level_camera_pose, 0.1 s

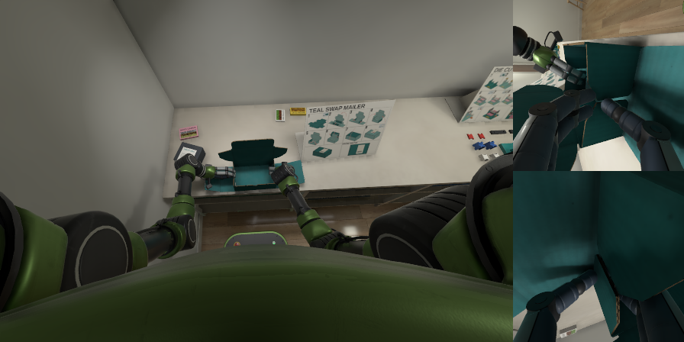R 92 956 409, -36 82 43, -93 -29 -23, 1, tips 0 -10 144, 12 8 146, -12 8 146. L -125 921 365, 91 40 6, -40 91 -3, 7, tips 0 12 145, 12 -12 147, -12 -13 148. Base. Camera 978, 0 92 39, 100 0 0
R523739352464582543407471477001t500500500i500500500m500500500 L469730341591540506460591497007t500500500i500500500m500500500 B500500500

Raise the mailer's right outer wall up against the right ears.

R523740352464583543407471477014t500491501i500510500m500509500 L469731341591541506459591497000t500500501i500513495m500508497
